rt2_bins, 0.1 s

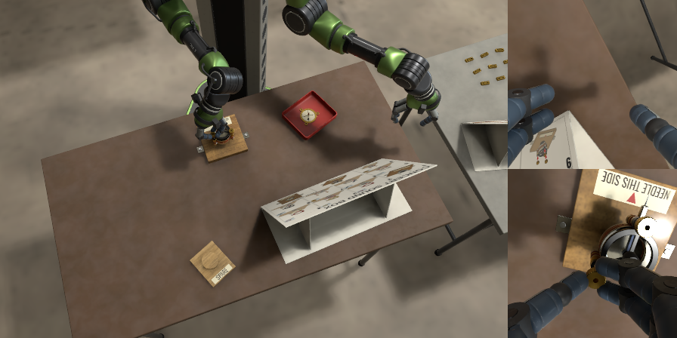R 444 105 116, 0 0 -100, -82 57 0, 6, tips 0 -12 145, 12 11 146, -12 11 146. L 245 692 145, 0 0 -100, -1 100 0, 64, tips 0 41 145, 12 -40 147, -12 -41 147. Base. Camera 1036 419 1341, -38 -12 -92, -27 96 -1

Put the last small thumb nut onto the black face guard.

0 128 128 128 128 128 128 255 128 128 128 128 128 128 128 128 128 128 128 128 128 128 128 125 128 128 128 128 128 128 128 128 128 128 128 128
